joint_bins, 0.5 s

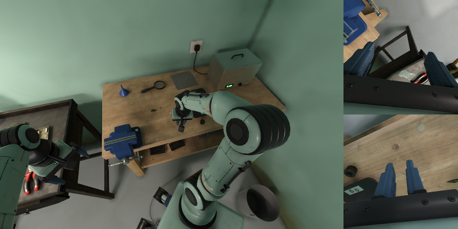R joints 25 -19 -13 130 -24 40 30, 140 -430 73, 9 -14 -99, 84 55 0, 23. L joints -37 27 -2 74 -21 84 37, 363 -2 192, 0 0 -100, 0 100 0, 94. Torso joints 234. Camera -8 -63 704, 28 -50 -82, -87 -49 0

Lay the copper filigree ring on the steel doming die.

132 138 124 138 123 107 132 62 128 128 128 128 128 128 128 255 128
